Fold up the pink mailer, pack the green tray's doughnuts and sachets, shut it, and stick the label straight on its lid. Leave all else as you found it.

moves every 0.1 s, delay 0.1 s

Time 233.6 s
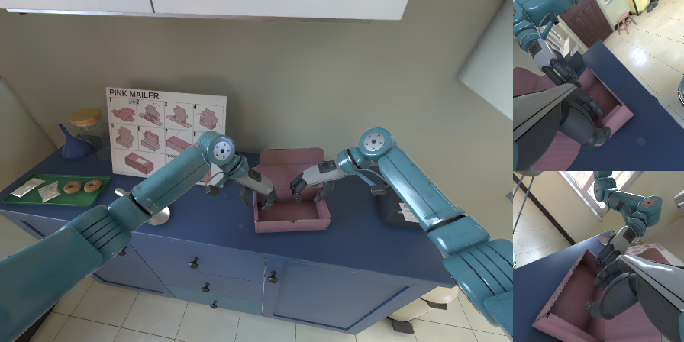C544 R542618342489599503401489501036t515521625i521573625m504572625e585579275 L498620342494600500400494495033t515477624i521429625m504428625e427587296 E510544

R535506495497493500500 L485499500500500487500
R530508498498496500500 L483505500500500488500
R520506499 L489506500500500493500
R508502500 L495503500
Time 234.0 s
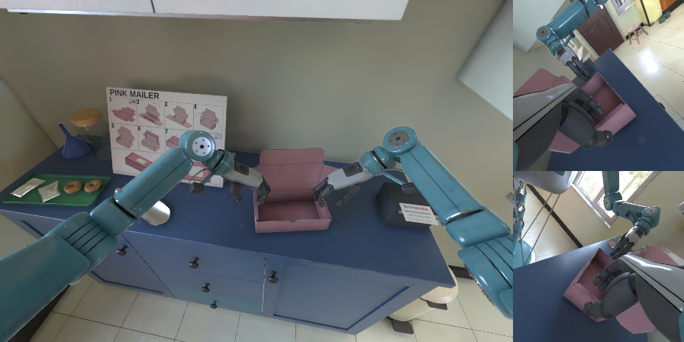C544 R554621340489599500401489495036t515521625i521573625m504572625e588576276 L493621342509600500401509495035t515478624i521429625m504428625e419590291 E510544

R502501500
R500501500 L500501500500500500500
hold
R500503500 L500503499
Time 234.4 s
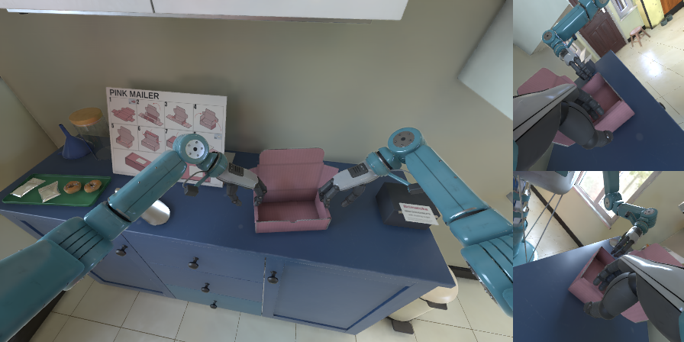C544 R555621340489599500401489495036t515521625i521573625m504572625e588575276 L493621342510599501401510495035t515478624i521429625m504428625e419590291 E510544

R501506500500499500500 L501506499
R501507500 L500508499
R501505500 L500507499
R501504500 L499509499m500499501
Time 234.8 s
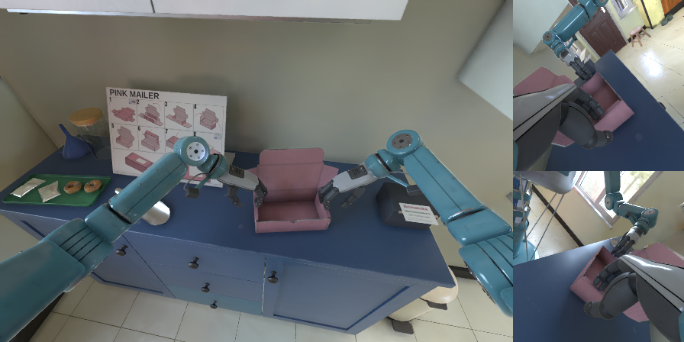C544 R555623340489599500401489494036t515521625i521573625m504572625e587576276 L493622342511599501401511495034t515478624i521429625m504429624e419591290 E510544

R501505500 L499511500
R501506500 L498512500i500499500m500499502
L497514499
Rm501501502 L497515499m500498503
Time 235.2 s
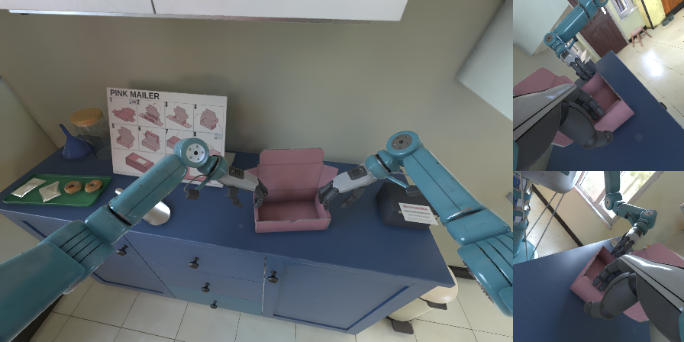C544 R555623341488599500401488494036t515521625i521573625m504572624e587576277 L493623342513599502401513495034t515478624i521429625m504429623e419591290 E510544

R501505500 L496517499
L496518499m500498504
Li500498501m500497504
hold
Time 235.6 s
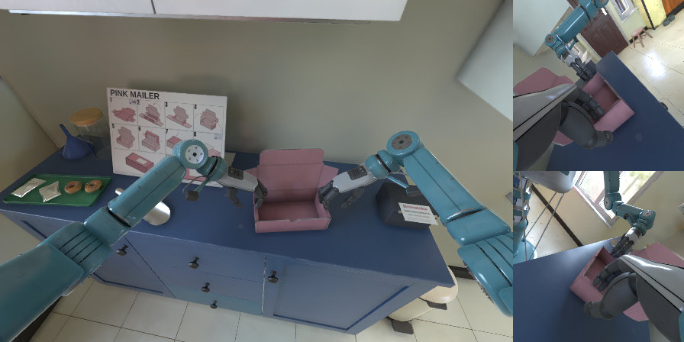C544 R555623341488599500401488494036t515521625i521573625m504572625e587576277 L493623342514599502401514495035t515478624i521429625m504429623e419592290 E510544

Lm500497505
L497516499
Rm500502502 L497512499i501499500
R501505500 L497506499
R501505497499502498500 L498505500498502504500m500497504
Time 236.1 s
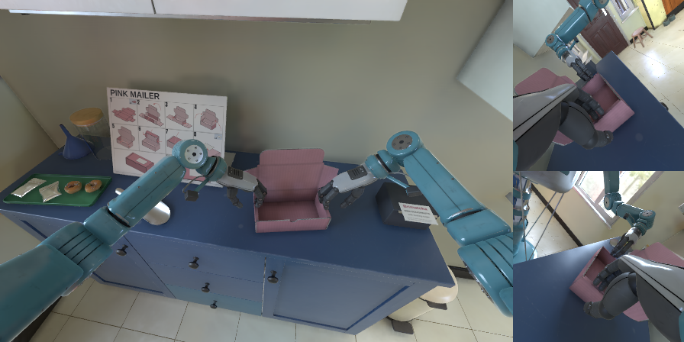C544 R555623341488599500401488494036t515521625i521573625m504572625e587576276 L493623342513599502401514495035t515478624i521427626m504428625e418592290 E510544

R500505491499505498500m500503502e514509487 L498506501499504503500i499501500
R499505485499507499500 L498506502499507502500i499501500
R498506481499508499500 L498507502499509502500
R497506481499509499500 L499507503499510503500m500499501
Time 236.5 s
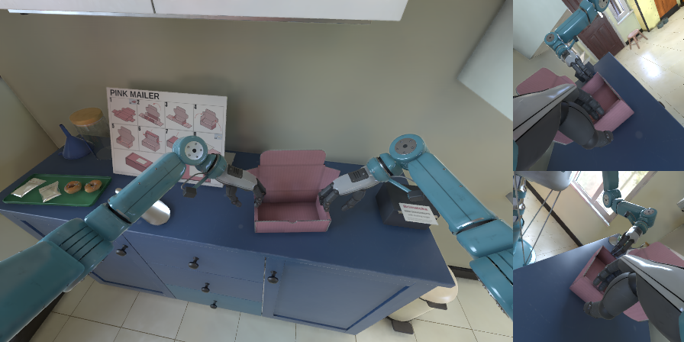C544 R554623337489599501401489502036t515521625i521573625m504572626e594581269 L492622343513599501401513502036t515478624i521428626m504427627e420590292 E510544

R497506480498510500500 L499507503499510503500m500499500
R497506482498509500500m501502501 L499507503499509502500
R497503485499508500500 L499507503499507502500m499499500
R498501490m500499500 L499505502500505502500
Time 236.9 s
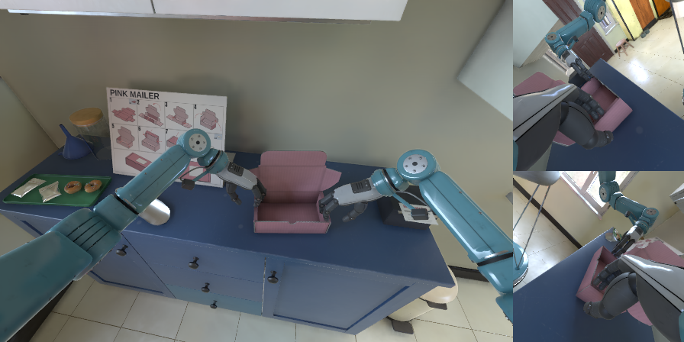C544 R553624329489599502402489515037t515521625i521573625m504574626e599586259 L492623344512599499402512516036t515478624i521428626m505427626e423587295 E510544

R499499496m500499499 L499502501m499500500
R499496499i500499500 L500499500
R499493500m500498499 L501496500m500501500
R499494500 L501496500
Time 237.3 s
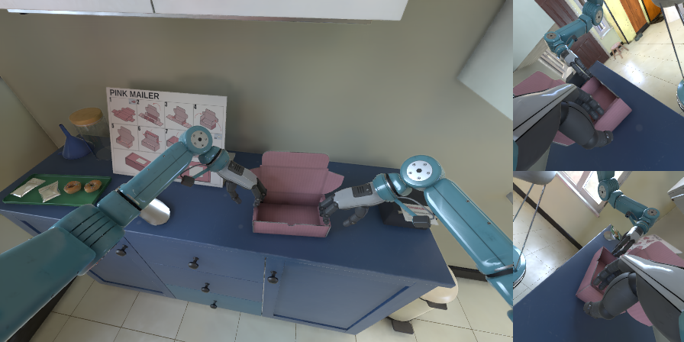C544 R552622327489599502402489518037t515521625i521572625m504573626e600586258 L492622343510599498402511519036t515478624i521428626m504426626e424586295 E510544

Lm500501499
L500500500
R500500500
R500500500500501500500 L499499500t500501500i500499500m500499500
R509494495 L483490497500497500500t500507500i500493500m500494500
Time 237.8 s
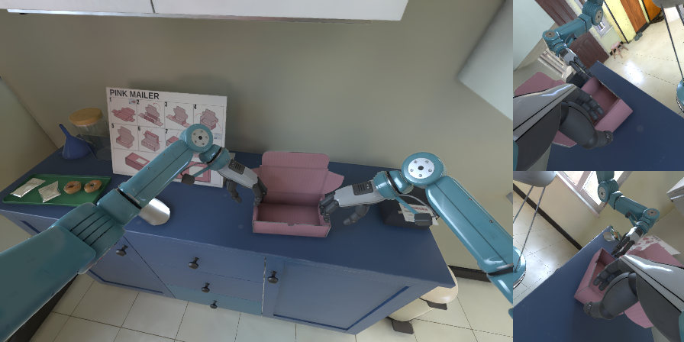C544 R552621327489599502402489518036t515521625i521572625m504572625e600586258 L492621343510599498402510518036t515479624i521428626m504427625e424586295 E510544

R522487487500502500500 L461478494501493501500t500512500i500488500m500488500
R530486479500503500500 L444477493502488501500t500513500i500488500m500488500
R532490474500506500500 L437482495502483502500
R532495473500507500500 L434488497502481502500
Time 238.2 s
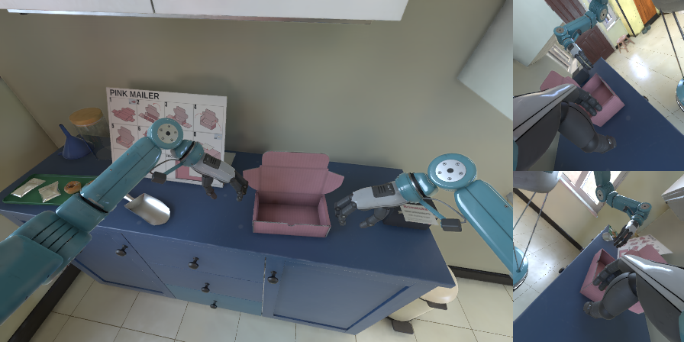C544 R563616319490599503403489523036t515521625i521572625m504572625e610584249 L471613342508600503400508502061t515491624i521415626m504415625e405585288 E510544

R532496473500507500500 L433490498502481502500
R532496472499507500500 L433494498502483502500
R532496472499508500500 L433498499502485502500
R532496472500508500500 L432500500501486502500
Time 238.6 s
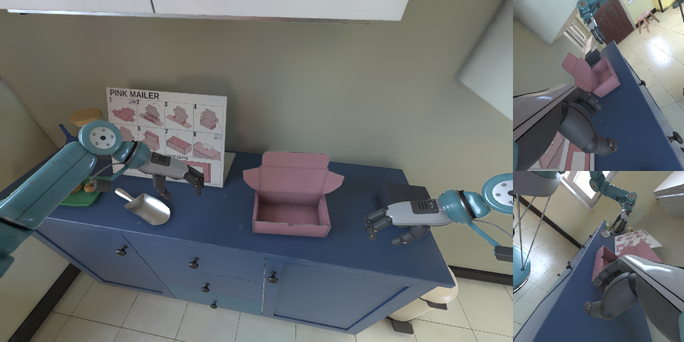C544 R579614306490599504407489535036t515521625i521572625m504572625e619581233 L439610341504600508404506474063t515493624i521414626m504414625e385579273 E510544

R532496472500507500500 L432501501501486502500
R532496472499507500500 L432501501502486503500
R532496472499507500500e518467462 L433501500502486503500
R530496474500507500500e515463465 L438500500502488502500
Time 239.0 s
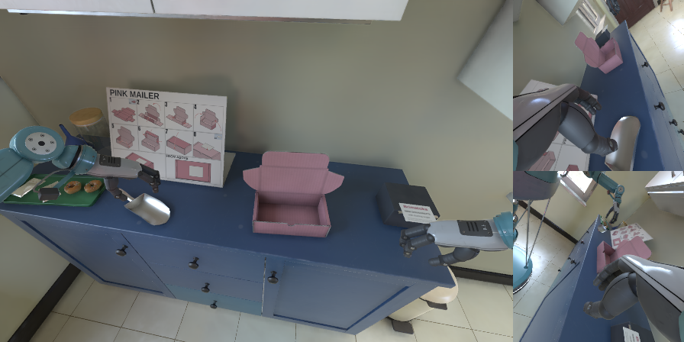C544 R591612295490599505411489544036t515521625i521572625m504572625e627570215 L413610341500599511410504457063t515493624i521414626m504414625e373570260 E510544

R526496477500506500500e511464471 L445501500501489502500
R522497481500505500500e505476477 L448503501501490502500
R513499489e502488487 L445511502501489502500
R505500495e500497495 L439517502502488502500
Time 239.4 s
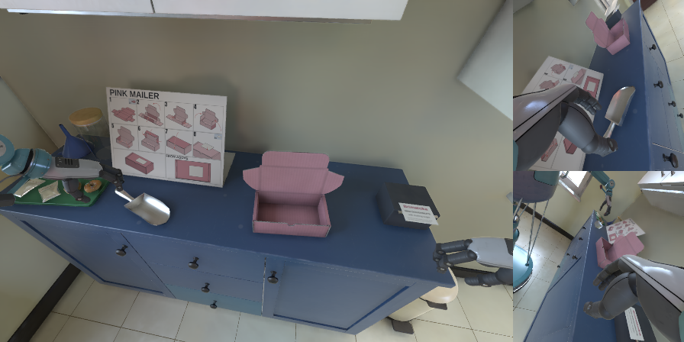C544 R600611288490599506414489550036t515521625i521572625m504572625e630559205 L386612342496599513419504442063t515493624i521414626m504414625e370567255 E510544

R501500499 L436522501502488502500
L440521501501488502500
L463513501500492502500
L487505501
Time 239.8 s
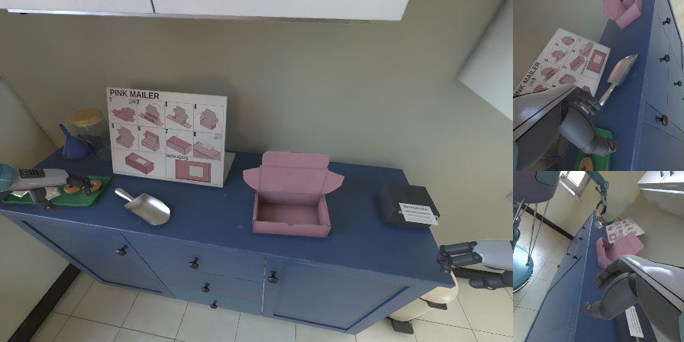C544 R600611288491599506414489550036t515521625i521572625m504572625e630559205 L366619342492599513427504431063t515493624i521414626m504414625e371569254 E510544

hold
hold
B500501500
B503508500
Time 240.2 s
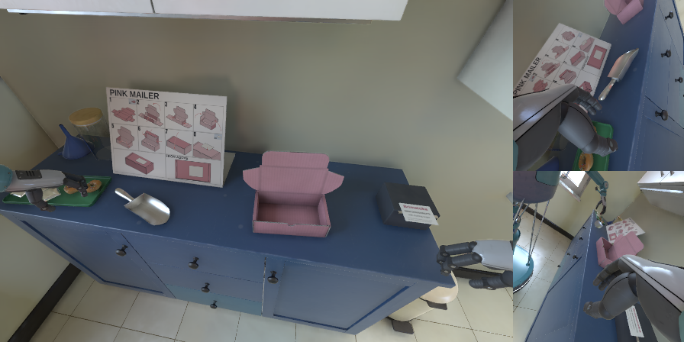C544 R600611288491599506414489550036t515521625i521572625m504572625e630559205 L366619343491599513427503431063t515493624i521414626m504414625e371569255 E510544

B508520501
B512534501
L498503501 B516545501
B519552501
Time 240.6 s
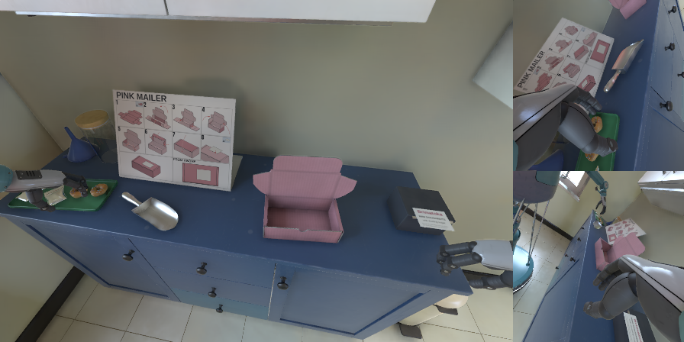C544 R600611288491599506414489550036t515521625i521572625m504572625e630559205 L366619342491599513427503431063t515493624i521414626m504414625e371569255 E510544

B520553501
B518550501
B515544501
B512533501
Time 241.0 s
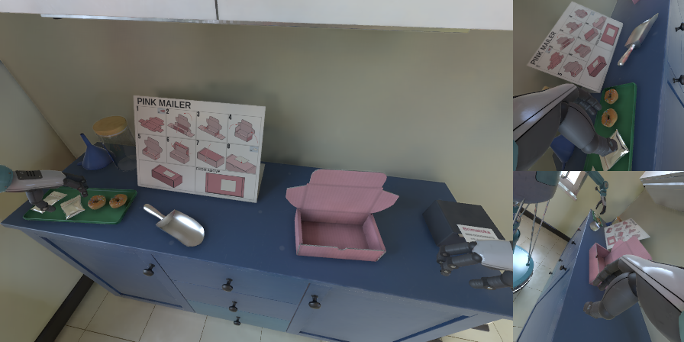C544 R600611287491599505414489550036t515521625i521572625m504572625e631559205 L366620342492599513427503431063t515493624i521414626m504414625e371569254 E510544

B507520501
hold
hold
hold
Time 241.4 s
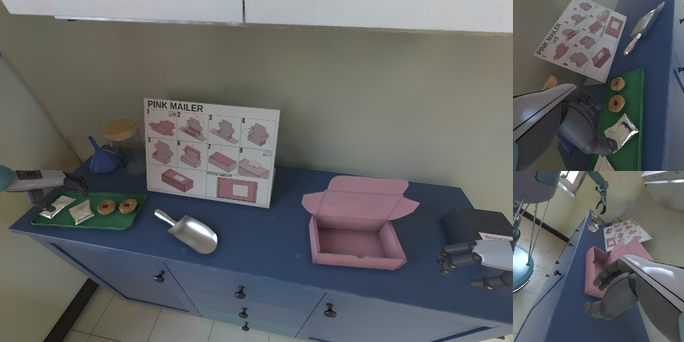C544 R600611288491599506414489550036t515521625i521572625m504572625e630559205 L366619343492599513427503431063t515493624i521414626m504414625e371569255 E510544

hold
hold
hold
hold
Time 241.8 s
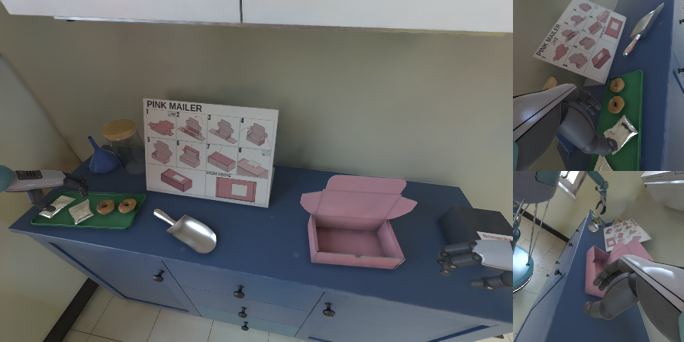C544 R600611288491599506414489550036t515521625i521572625m504572625e630559205 L366619342491599513427503431063t515493624i521414626m504414625e371569255 E510544

hold
L495517505
L492532508
L495535506
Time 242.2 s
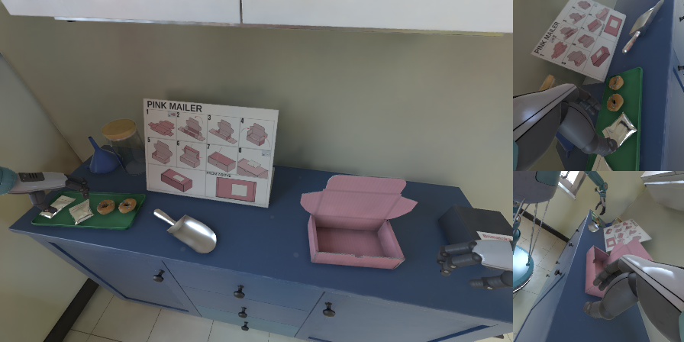C544 R600611288491599506414489550036t515521625i521572625m504572625e630559205 L364626344492599513427503431063t515493624i521414626m504414625e373572258 E510544

L499528502
L500521500
L500515500
L500508500
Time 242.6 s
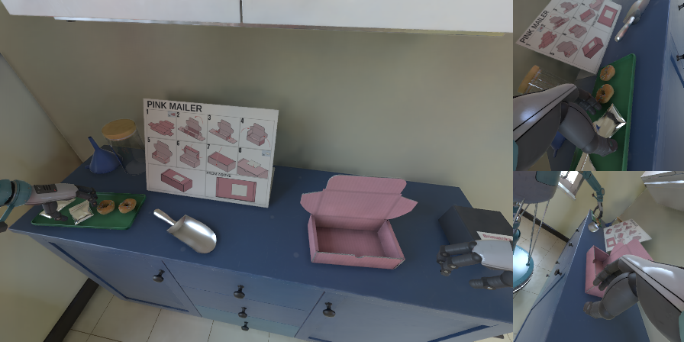C544 R600611288491599506414489550036t515521625i521572625m504572625e630559205 L364636345492599513427503431063t515493624i521414626m504414625e377576261 E510544

hold
L500501500
hold
Lt500496500i500502500m500503500
Lt500490500i500507500m500508500
Lt500487500i500511500m500512500
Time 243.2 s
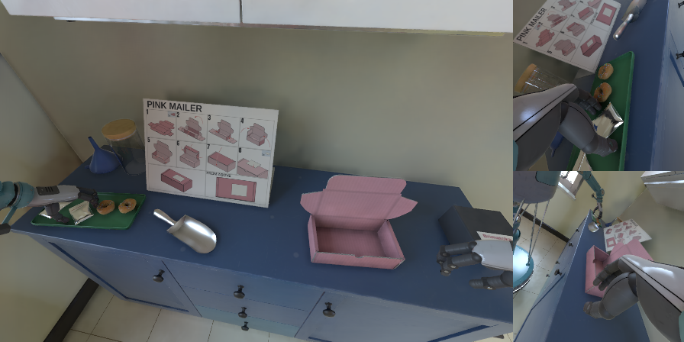C544 R600611288491599506414489550036t515521625i521572625m504572625e630559205 L364636345491599513427503431058t515491624i521417626m504417625e377577261 E510544

Lt500488500i500511500m500512500
Lt501489500i500512500m500512500
Lt501490500m500508500
Lt501490500i500507500m500506500
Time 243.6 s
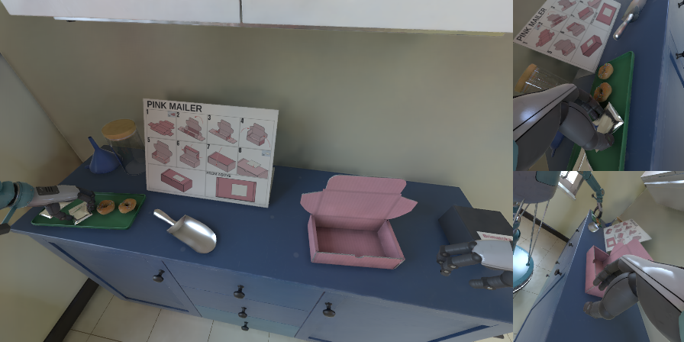C544 R600611288491599506414489550036t515521625i521572625m504572625e630559205 L364636345491599513427503431037t514481625i521429626m504430626e377577261 E510544

Lt501498499i500504499m501502499
Lt501494499i500507499m501505499
Lt501493499i500507499
Lt501493499i500506499
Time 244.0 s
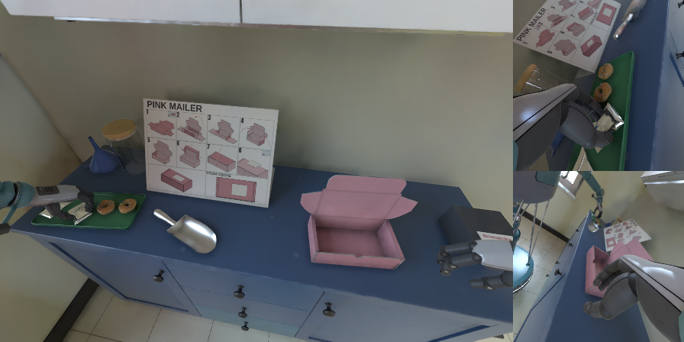C544 R600611288491599506414489550036t515521625i521572625m504572625e630559205 L364636345491599513427503431031t515479624i521433626m504433625e377577261 E510544

Lm500503499
Lt501493499i500504499m500503499
Li500504499
hold
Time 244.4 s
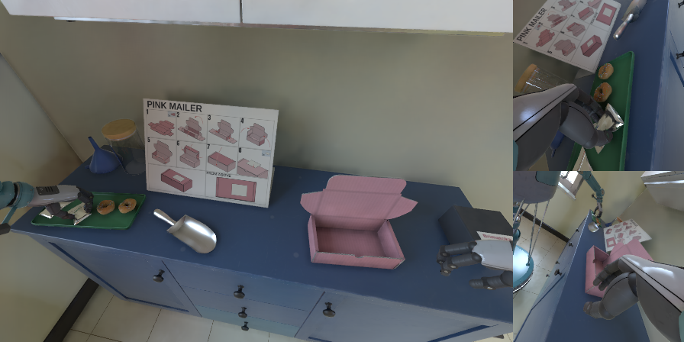C544 R600611288491599506414489550036t515521625i521572625m504572625e630559205 L364636345491599513427503431025t515476624i521436625m505436625e377577261 E510544

Li500504499
hold
Lm500502499
hold
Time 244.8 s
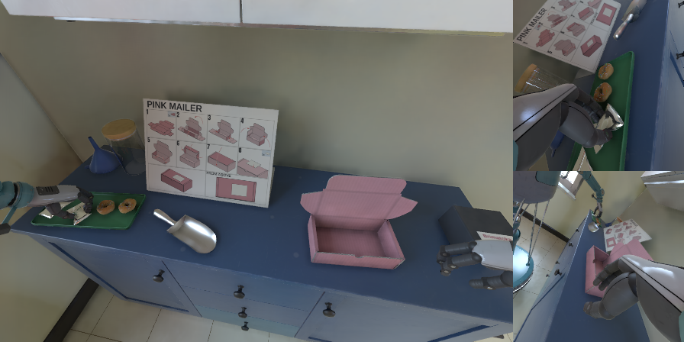C544 R600611288491599506414489550036t515521625i521572625m504572625e630559205 L364636345491599513427503431023t515475624i521437625m505436625e377577261 E510544

Lm500502500
L500500500
L500494500t501496499i500503499
L499486499i500504499m500502499
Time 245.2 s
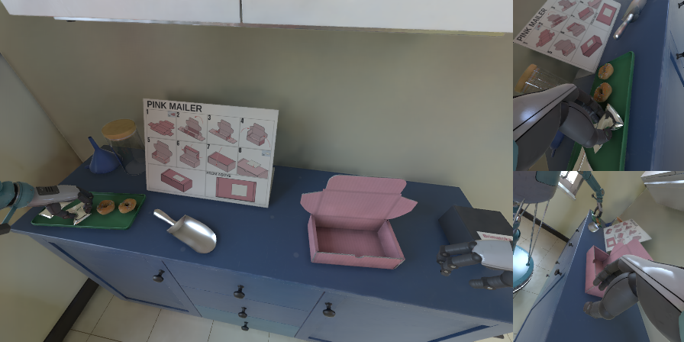C544 R600611287491599506414489550036t515521625i521572625m504572625e630559205 L364636345491599513427503431022t515474624i521437625m505437625e377576261 E510544

L499473497t500497500i500503500m500502500
L499466496
L499475497
L500491499i500495500m500497500
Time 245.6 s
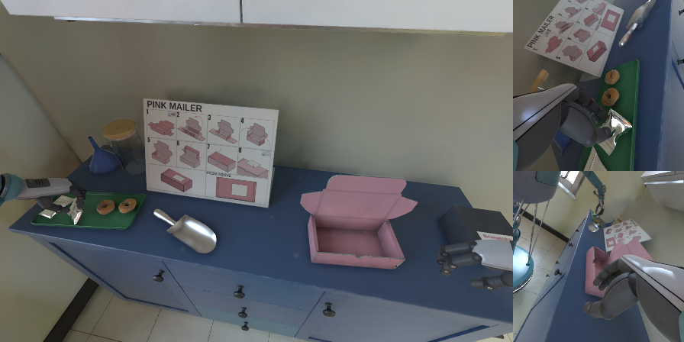C544 R600611288491599506414489550036t515521625i521572625m504572625e630559205 L364625344491599513427503431017t515471624i521440625m505439625e373571257 E510544

hold
hold
hold
hold
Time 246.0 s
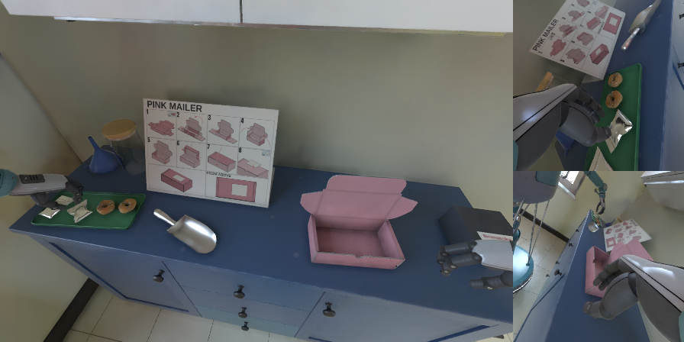C544 R600611287491599506414489550036t515521625i521572625m504572625e630559205 L364624343491599513427503431021t515471624i521435625m505436625e373571257 E510544

L500500500
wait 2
L500509503498494499500t500506500i500494500m500493500
R501500500 L500518506497489497500t500512500i500488500m500488500
L501520506497491497500t500513500i500487500m500487500
R500500500 L500516503499495499500
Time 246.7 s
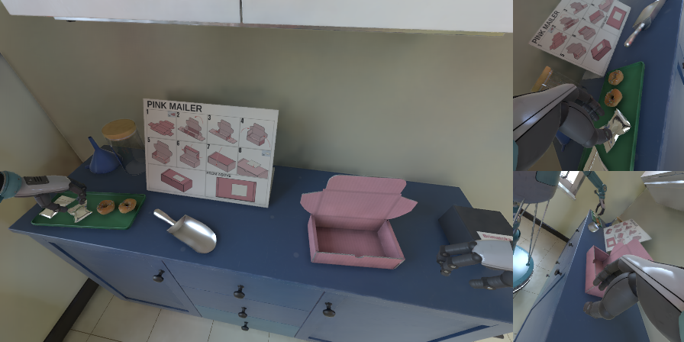C544 R600611287491599506414489550036t515521625i521572625m504572625e630559205 L364628345493599510434503425037t515479624i521427625m504427625e375574259 E510544

L500513501
L500512500
L500509500
L500507500
